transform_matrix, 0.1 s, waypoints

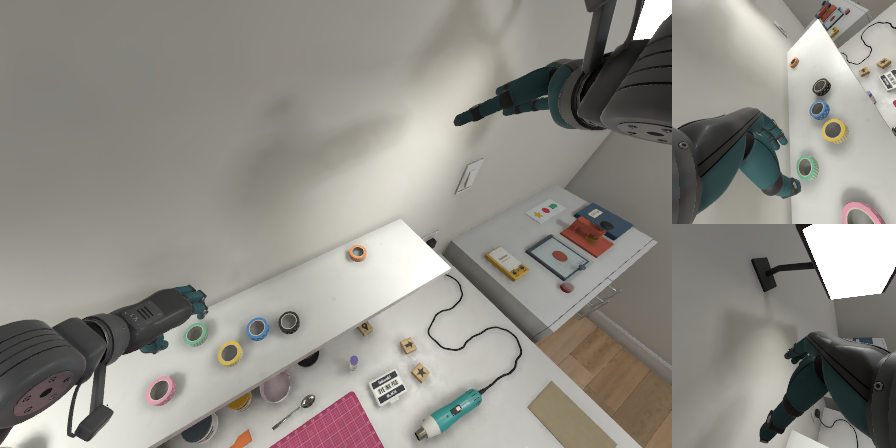R 452 -426 761, 79 12 -60, 18 -98 3, 96, tips 15 -12 123, 21 106 124, 4 106 125, -13 107 122. L 527 109 451, 28 9 -96, -38 92 -2, 56, tips 15 -11 125, 21 -82 125, 4 -82 125, -12 -83 122. Base. Camera 228 -40 929, 58 -34 -74, -51 -86 0
right matrix: 0.585 0.177 0.791 0.452 0.132 -0.984 0.123 -0.426 0.800 0.032 -0.599 0.761; gripper: 0.096; thumb: 0.015 -0.012 0.123; index: 0.021 0.106 0.124; middle: 0.004 0.106 0.125; ring: -0.013 0.107 0.122
left matrix: -0.880 -0.383 0.281 0.527 -0.372 0.923 0.095 0.109 -0.296 -0.021 -0.955 0.451; gripper: 0.056; thumb: 0.015 -0.011 0.125; index: 0.021 -0.082 0.125; middle: 0.004 -0.082 0.125; ring: -0.012 -0.083 0.122
base: 0.000 0.000 0.000

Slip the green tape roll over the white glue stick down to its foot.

right matrix: 0.585 0.178 0.791 0.452 0.132 -0.984 0.124 -0.426 0.800 0.032 -0.599 0.761
left matrix: -0.887 -0.360 0.289 0.532 -0.343 0.933 0.109 0.111 -0.309 -0.002 -0.951 0.440; gripper: 0.055; ring: -0.012 -0.084 0.122
